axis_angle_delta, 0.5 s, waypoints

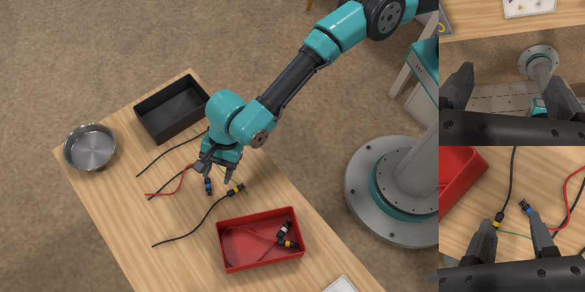R 861 13 111, 28 33 -90, 77 -63 1, 46. L 573 463 318, 0 0 -100, 0 -100 0, 94. Camera 944 425 1084, -10 -44 -89, -95 31 -5

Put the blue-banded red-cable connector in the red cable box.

right position: 1.4 -3.2 -3.7; rotation: 0.08 -0.26 0.96 10.0
left position: 0.0 0.0 0.0
